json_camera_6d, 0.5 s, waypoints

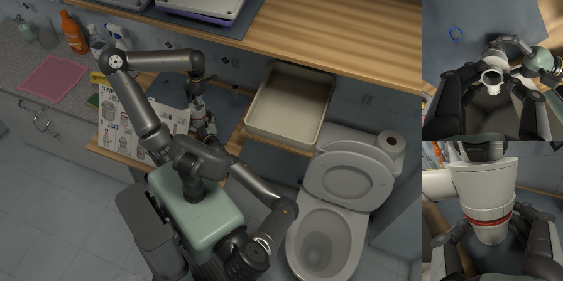R -54 -103 1623, -32 -64 70, 94 -31 15, 61, tips 0 -44 145, 23 38 147, 0 35 146, -23 34 146. L -65 -166 1537, -3 56 83, 37 78 -51, 38, tips 0 27 145, 23 -19 145, 0 -29 147, -23 -18 145. Base. Camera 1339, -4 -55 -83
{"right": {"position": [-0.054, -0.103, 1.623], "rotation": [-0.123, -0.702, -0.702, 0.940, -0.310, 0.145], "gripper": 0.061, "thumb": [0.000, -0.044, 0.145], "index": [0.023, 0.038, 0.147], "middle": [0.000, 0.035, 0.146], "ring": [-0.023, 0.034, 0.146]}, "left": {"position": [-0.065, -0.166, 1.537], "rotation": [0.929, -0.290, 0.228, 0.368, 0.778, -0.510], "gripper": 0.038, "thumb": [0.000, 0.027, 0.145], "index": [0.023, -0.019, 0.145], "middle": [0.000, -0.029, 0.147], "ring": [-0.023, -0.018, 0.145]}, "base": [0.000, 0.000, 0.000]}

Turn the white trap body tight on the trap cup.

{"right": {"position": [-0.054, -0.103, 1.623], "rotation": [-0.121, -0.705, -0.699, 0.937, -0.314, 0.155], "gripper": 0.045, "thumb": [0.000, -0.015, 0.139], "index": [0.023, 0.019, 0.144], "middle": [0.000, 0.019, 0.143], "ring": [-0.023, 0.019, 0.143]}, "left": {"position": [-0.065, -0.168, 1.538], "rotation": [0.129, -0.795, 0.593, 0.991, 0.090, -0.094], "gripper": 0.055, "thumb": [0.000, 0.036, 0.145], "index": [0.023, -0.033, 0.146], "middle": [0.000, -0.036, 0.147], "ring": [-0.023, -0.034, 0.146]}, "base": [0.000, 0.000, 0.000]}
